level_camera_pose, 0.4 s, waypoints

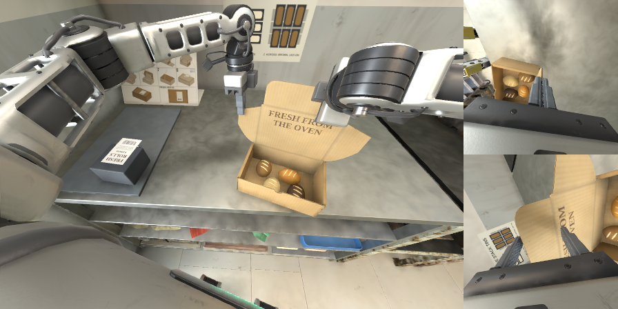R 233 205 351, 29 59 75, -21 81 -55, 77. L 31 276 428, 9 99 -5, 36 2 93, 2. Base. Head 19 49. Camera 479, 0 75 66, 100 0 0
R558551338529559575479581445077 L508569357509599495536502593002 B500500500 E500500

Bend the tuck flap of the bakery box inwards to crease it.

R557558335534537587486593466025 L508570357508600495536502593000
